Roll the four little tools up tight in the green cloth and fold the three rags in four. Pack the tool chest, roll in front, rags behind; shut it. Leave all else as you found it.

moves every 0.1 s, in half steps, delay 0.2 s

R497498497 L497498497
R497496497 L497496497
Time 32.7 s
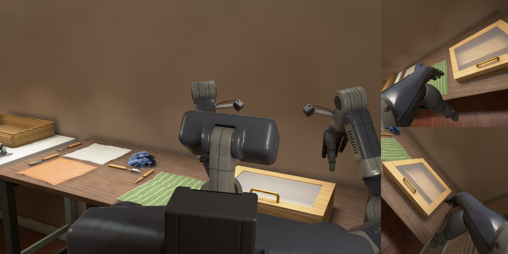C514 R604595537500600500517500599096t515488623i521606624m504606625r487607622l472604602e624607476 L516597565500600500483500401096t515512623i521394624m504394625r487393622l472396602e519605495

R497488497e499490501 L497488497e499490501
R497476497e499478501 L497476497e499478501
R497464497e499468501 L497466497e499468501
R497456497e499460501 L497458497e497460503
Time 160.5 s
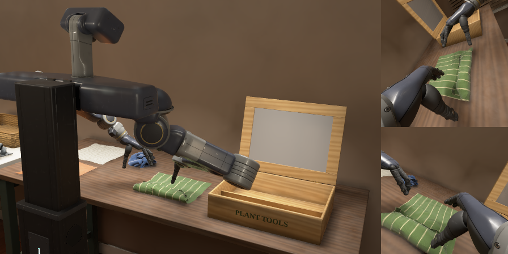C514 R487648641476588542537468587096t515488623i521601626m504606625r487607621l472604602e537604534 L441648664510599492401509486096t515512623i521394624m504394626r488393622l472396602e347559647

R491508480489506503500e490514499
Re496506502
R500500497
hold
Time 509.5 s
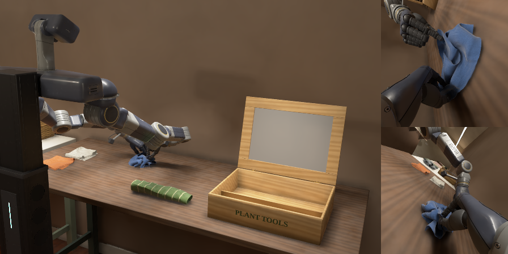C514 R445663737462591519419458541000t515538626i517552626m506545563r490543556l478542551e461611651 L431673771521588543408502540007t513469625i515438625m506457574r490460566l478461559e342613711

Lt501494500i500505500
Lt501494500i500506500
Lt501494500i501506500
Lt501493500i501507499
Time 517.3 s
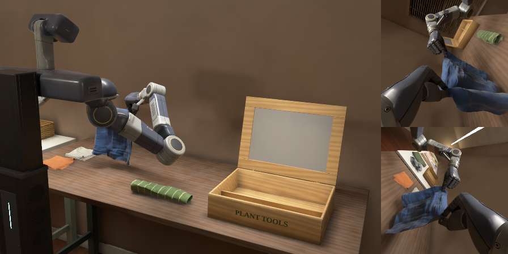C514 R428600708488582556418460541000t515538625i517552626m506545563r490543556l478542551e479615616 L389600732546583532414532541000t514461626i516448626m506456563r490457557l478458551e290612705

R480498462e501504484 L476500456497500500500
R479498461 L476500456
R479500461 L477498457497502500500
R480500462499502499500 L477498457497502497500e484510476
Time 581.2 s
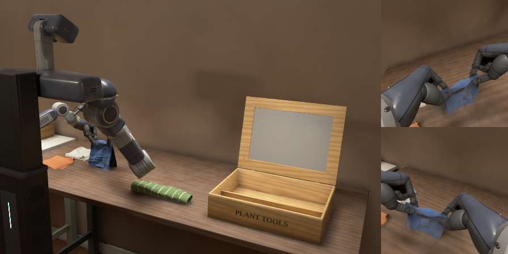C514 R399643722460589521545500589000t516539625i516554626m506545563r490543556l478542551e450635632 L378643732541589480455500411000t516464625i518450625m507455563r490457556l478458551e287634679

R500476497 L501478499
R500484497 L501484499e495486514
hold
R501496499 L500496497
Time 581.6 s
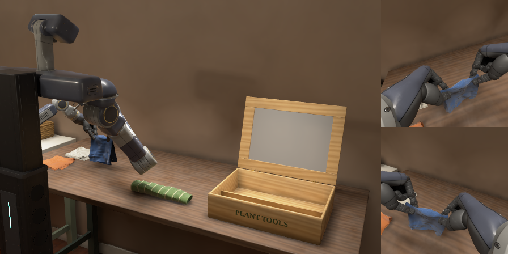C514 R399637722460589521545500589000t516539625i516554626m506545563r490543556l478542551e450633636 L378637732541589480455500411000t516464625i518450625m507455563r490457556l478458551e287631683

hold
hold
hold
hold
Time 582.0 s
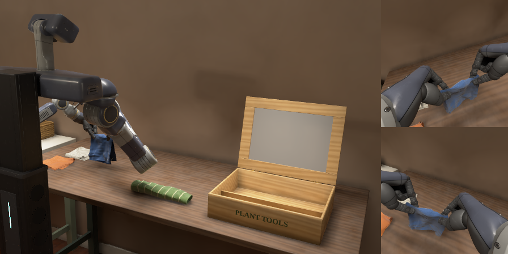C514 R399635722460589520545500589000t516539625i516554626m506545563r490543556l478542551e451632636 L378636732541589480455500411000t516464625i518450625m507455563r490457556l478458551e286630684

hold
R503500497
hold
hold
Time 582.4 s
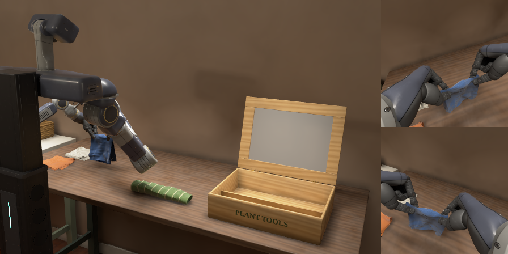C514 R399635722460589520545500589000t516539625i516554626m506545563r490543556l478542551e451632636 L378636732541589480455500411000t516464625i518450625m507455563r490457556l478458551e286630684

hold
hold
hold
hold
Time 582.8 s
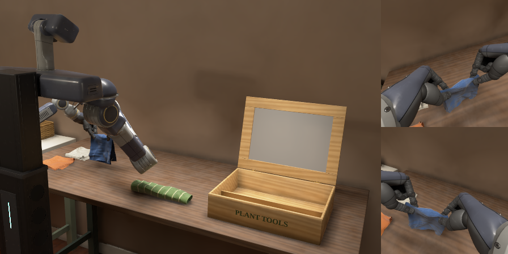C514 R399636722460589520545500589000t516539625i516554626m506545563r490543556l478542551e451633636 L378636732541589480455500411000t516464625i518450625m507455563r490457556l478458551e286630684

B500499500
B498493500
B496483500
B494471500
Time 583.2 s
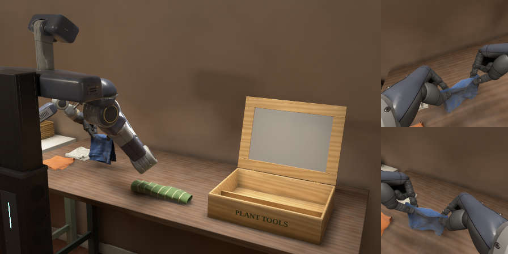C514 R399636722460589520545500589000t516539625i516554626m506545563r490543556l478542551e451633636 L378636732541589480455500411000t516464625i518450625m507455563r490457556l478458551e286630684

R508496491 B492461500
B490452500
B488445500
B487440500
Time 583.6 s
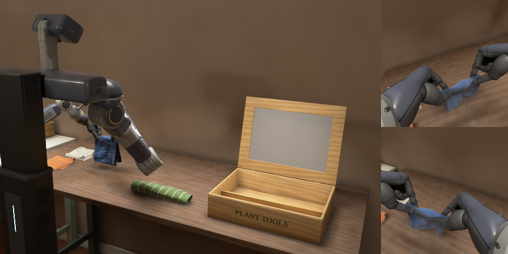C514 R405636717460589520545500589000t516539625i516554626m506545563r490543556l478542551e460633628 L384636727541589479455500411000t516464625i518450625m507455563r490457556l478458551e295630677

B487437501
B486436501
B486436500
B487438500
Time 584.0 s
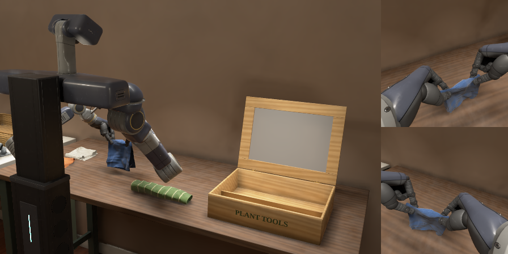C514 R428635698460589520545500589000t516539625i516554626m506545563r490543556l478542551e480633612 L407636708541589480455500411000t516464625i518450625m507455563r490457556l478458551e316630660

B488443500
B489449500
B490456500
B492464500
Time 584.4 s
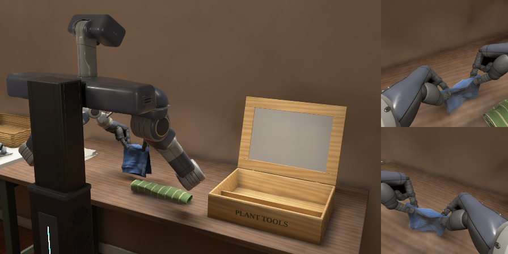C514 R447635682459589521545500589000t516539625i516554626m506545563r490543556l478542551e501632595 L426635692541589480455500411000t516464625i518450625m507455563r490457556l478458551e337630642

B495475500
B497486500
hold
hold
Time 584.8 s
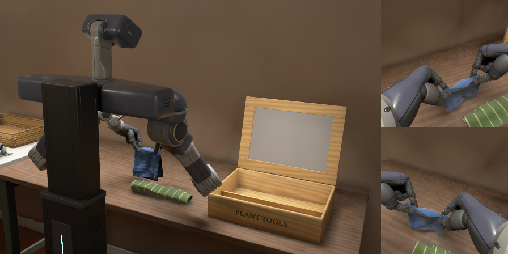C514 R463635670459589521545500589000t516539625i516554626m506545563r490543556l478542551e514632585 L442635680541589480455500411000t516464625i518450625m507455563r490457556l478458551e350630632

hold
hold
hold
hold
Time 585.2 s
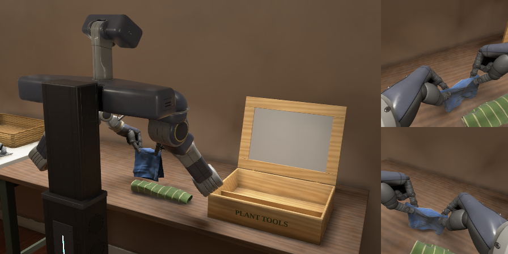C514 R462636670460589520545500589000t516539625i516554626m506545563r490543556l478542551e515632584 L441636680541589480455500411000t516464625i518450625m507455563r490457556l478458551e350630631

hold
hold
hold
hold
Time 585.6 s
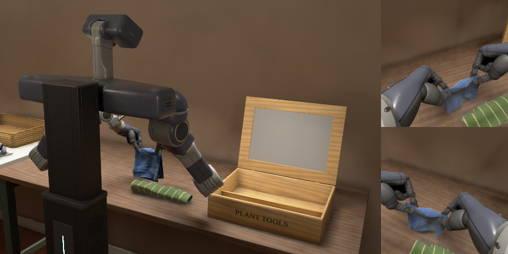C514 R463635669459589521545500589000t516539625i516554626m506545563r490543556l478542551e515632584 L442636679541589480455500411000t516464625i518450625m507455563r490457556l478458551e350630631

hold
hold
hold
R500504500 L501504501
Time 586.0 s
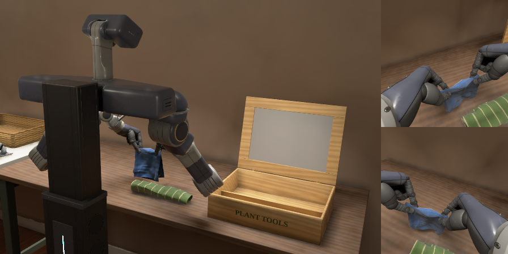C514 R463635669460589520545500589000t516539625i516554626m506545563r490543556l478542551e515632584 L442636680541589480455500411000t516464625i518450625m507455563r490457556l478458551e350630631

R503512503 L503512503
R506520505 L504518507
R506524508 L506522511
R507526512499500501500 L509526514500500503500
